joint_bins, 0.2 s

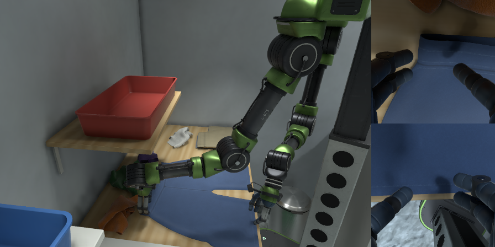R joints -92 7 87 7 -54 140, 98 288 67, 30 11 -95, 54 -84 7, 45, tips 0 -32 145, 12 30 146, -12 30 146. L joints 44 19 67 42 -97 75, 483 495 48, 4 -5 -100, 48 -88 7, 44, tips 0 31 145, 12 -30 147, -12 -30 147. Torso joints 690. Base. Camera -132 1030 806, 55 -72 -43, -79 -61 0

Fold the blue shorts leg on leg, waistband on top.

128 154 89 141 132 130 92 128 128 128 128 128 128 128 128 128 128 131 121 128 131 125 90 128 128 128 128 128 128 128 128 128 128 128 128 128
